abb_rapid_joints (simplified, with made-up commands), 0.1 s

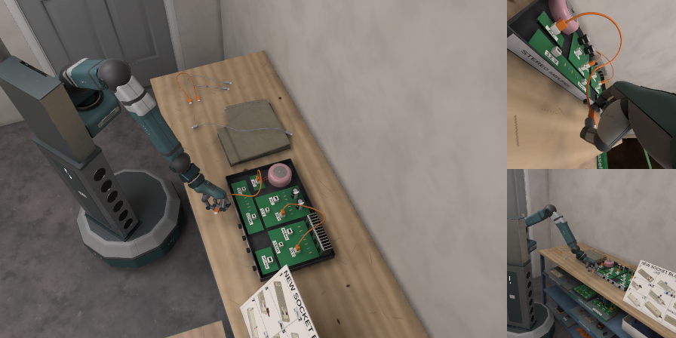R joints 95 51 98 -21 -33, -5 -660 58, -36 -29 -89, 36 -92 16, 3, tips 18 34 106, 19 58 108, 6 46 62. Torso joints 649. Base. Camera -529 -1149 1410, 47 30 -83, 54 -84 0
MoveAbsJ [95.1,51.0,98.1,-21.2,-33.3], v10, fine, tool0;
g_MoveTo 2.9;
Set_thumb [17.9,34.0,105.5];
Set_index [18.9,58.3,108.3];
Set_middle [6.3,45.5,62.4];
Set_torso [649.4];
Set_base [0.0,0.0,0.0];

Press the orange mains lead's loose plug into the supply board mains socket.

MoveAbsJ [95.3,50.5,96.0,-15.3,-22.6], v300, fine, tool0;
g_MoveTo 0.0;
Set_thumb [19.9,52.1,96.3];
Set_index [22.6,37.4,93.3];
Set_middle [6.3,45.6,62.3];
